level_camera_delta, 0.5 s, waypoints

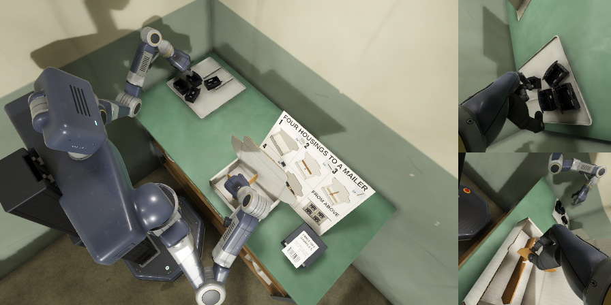R 50 971 331, 20 97 17, -66 0 75, 0, tips 15 38 124, 16 53 126, 7 45 63, -10 43 57, -22 41 52. L -202 958 935, 2 91 42, -88 -18 44, 35, tips 15 -12 110, 15 -81 111, 6 -43 74, -10 -41 66, -22 -39 60. Base. Camera 1906, 2 89 46, 100 -2 0

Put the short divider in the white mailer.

R500500500t501507498i502492497m500500500r500500500l501499501 L454532517519524509499t500500501i500500500m500500500l500500499 B500500500
